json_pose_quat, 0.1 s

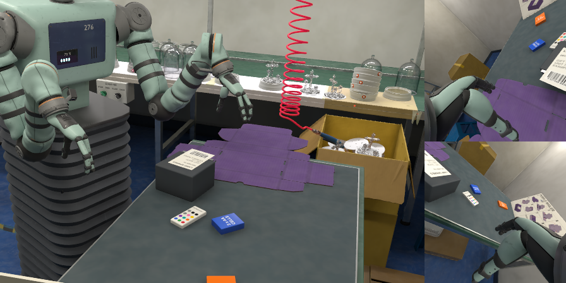R 402 -231 966, 0 0 -100, 100 0 0, 81, tips 13 -10 103, 18 89 104, 3 90 105. L 495 227 992, 0 0 -100, -100 0 0, 81, tips 13 10 103, 18 -89 104, 3 -90 105. Base. Camera 1215 -742 1416, -58 71 -39, 76 64 4
{"right": {"position": [0.402, -0.231, 0.966], "rotation": [0.001, -0.707, -0.707, 0.001], "gripper": 0.081, "thumb": [0.013, -0.010, 0.103], "index": [0.018, 0.089, 0.104], "middle": [0.003, 0.090, 0.105]}, "left": {"position": [0.495, 0.227, 0.992], "rotation": [0.002, 0.707, -0.707, -0.002], "gripper": 0.081, "thumb": [0.013, 0.010, 0.103], "index": [0.018, -0.089, 0.104], "middle": [0.003, -0.090, 0.105]}, "base": [0.000, 0.000, 0.000]}

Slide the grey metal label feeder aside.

{"right": {"position": [0.400, -0.232, 0.966], "rotation": [0.000, -0.707, -0.707, 0.000]}, "left": {"position": [0.493, 0.226, 0.993], "rotation": [0.000, 0.707, -0.707, 0.000]}, "base": [0.005, 0.001, -0.019]}
